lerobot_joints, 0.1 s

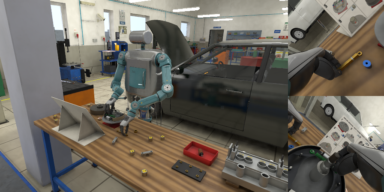R joints 20 11 -54 98 -22 -67 61, 462 -27 95, 26 5 -96, 96 1 26, 0, tips 15 41 122, 24 54 124, 6 55 124. L joints 40 34 -67 78 18 -47 58, 521 216 16, 0 0 -100, -100 0 0, 5, tips 15 -36 124, 23 -55 126, 5 -56 125. Torso joints 420. Base. Camera 1394 1086 715, -75 -59 -31, -62 78 1
{"right_j1.pos": 20.1, "right_j2.pos": 10.9, "right_j3.pos": -53.7, "right_j4.pos": 98.0, "right_j5.pos": -22.3, "right_j6.pos": -67.3, "right_j7.pos": 60.5, "right_grip.pos": 0, "right_thumb_x.pos": 14.8, "right_thumb_y.pos": 41.0, "right_thumb_z.pos": 122.2, "right_index_x.pos": 23.6, "right_index_y.pos": 53.5, "right_index_z.pos": 124.5, "right_middle_x.pos": 6.2, "right_middle_y.pos": 55.3, "right_middle_z.pos": 124.5, "left_j1.pos": 40.5, "left_j2.pos": 33.8, "left_j3.pos": -67.4, "left_j4.pos": 77.5, "left_j5.pos": 17.7, "left_j6.pos": -47.3, "left_j7.pos": 58.4, "left_grip.pos": 5, "left_thumb_x.pos": 14.5, "left_thumb_y.pos": -35.9, "left_thumb_z.pos": 124.0, "left_index_x.pos": 23.3, "left_index_y.pos": -55.3, "left_index_z.pos": 126.0, "left_middle_x.pos": 5.4, "left_middle_y.pos": -55.7, "left_middle_z.pos": 125.1, "t1.pos": 419.9, "forward.pos": 0.0, "left.pos": 0.0, "turn_left.pos": 0.0}

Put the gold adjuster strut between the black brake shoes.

{"right_j1.pos": 20.0, "right_j2.pos": 10.8, "right_j3.pos": -53.7, "right_j4.pos": 98.1, "right_j5.pos": -22.2, "right_j6.pos": -67.6, "right_j7.pos": 60.3, "right_grip.pos": 1, "right_thumb_x.pos": 14.8, "right_thumb_y.pos": 39.0, "right_thumb_z.pos": 122.2, "right_index_x.pos": 23.6, "right_index_y.pos": 55.5, "right_index_z.pos": 124.5, "right_middle_x.pos": 6.2, "right_middle_y.pos": 57.3, "right_middle_z.pos": 124.5, "left_j1.pos": 41.3, "left_j2.pos": 36.0, "left_j3.pos": -66.5, "left_j4.pos": 83.5, "left_j5.pos": 19.1, "left_j6.pos": -51.7, "left_j7.pos": 58.2, "left_grip.pos": 0, "left_thumb_x.pos": 16.9, "left_thumb_y.pos": -55.1, "left_thumb_z.pos": 116.7, "left_index_x.pos": 21.2, "left_index_y.pos": -44.2, "left_index_z.pos": 121.8, "left_middle_x.pos": 5.2, "left_middle_y.pos": -46.8, "left_middle_z.pos": 120.9, "t1.pos": 419.8, "forward.pos": 0.0, "left.pos": 0.0, "turn_left.pos": 0.0}
